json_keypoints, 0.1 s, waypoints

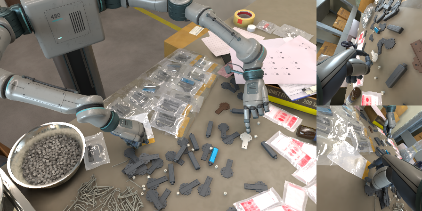R 615 22 795, 7 -3 -100, 37 93 -1, 5, tips 15 41 121, 21 88 123, 7 35 77, -8 28 64, -17 31 55. L 744 416 816, 34 19 -92, -67 73 -9, 0, tips 33 -78 94, 29 -110 115, 5 -29 74, -8 -26 68, -19 -29 65. Camera 1129 -127 1562, -60 29 -74, 48 88 -5
{"right": {"points": [606.6, 25.8, 914.2, 610.2, 10.0, 794.6, 619.4, 33.4, 794.4], "thumb": [14.5, 41.4, 121.1], "index": [21.1, 87.8, 123.0], "middle": [6.9, 35.4, 77.1], "ring": [-8.0, 28.3, 63.7], "little": [-16.9, 31.2, 55.2]}, "left": {"points": [704.1, 392.6, 926.7, 737.6, 423.0, 815.1, 751.1, 408.4, 817.0], "thumb": [33.0, -77.9, 94.2], "index": [29.2, -110.1, 115.5], "middle": [5.2, -28.9, 74.0], "ring": [-8.4, -25.7, 68.5], "little": [-19.5, -29.0, 64.7]}}

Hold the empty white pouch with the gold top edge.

{"right": {"points": [606.9, 25.9, 912.3, 610.1, 10.6, 792.7, 619.3, 33.9, 792.6], "thumb": [15.3, 42.3, 120.8], "index": [21.3, 87.9, 122.6], "middle": [7.0, 35.3, 77.6], "ring": [-8.2, 28.4, 62.4], "little": [-16.4, 31.3, 56.0]}, "left": {"points": [704.9, 392.6, 926.3, 737.7, 423.3, 814.5, 751.7, 408.3, 816.4], "thumb": [33.1, -77.7, 94.9], "index": [29.1, -110.2, 115.4], "middle": [6.0, -28.9, 73.6], "ring": [-8.3, -26.2, 69.2], "little": [-18.6, -29.2, 65.2]}}
